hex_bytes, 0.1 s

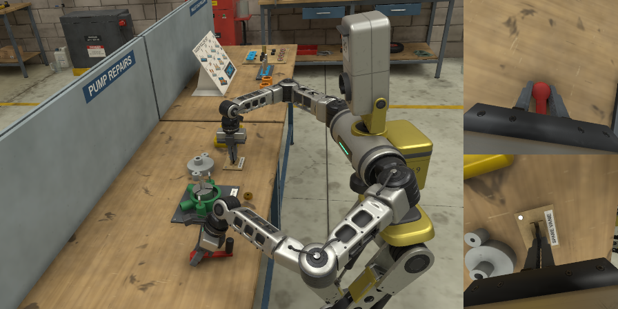R -59 832 1370, 0 100 0, 98 0 -20, 5. L -177 858 856, -53 85 0, 4 3 100, 31. Base. Camera 1725, -4 51 86, 100 8 0

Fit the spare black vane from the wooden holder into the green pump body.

7FF80079A8008007E3FFF800800800800800800CFA800800800
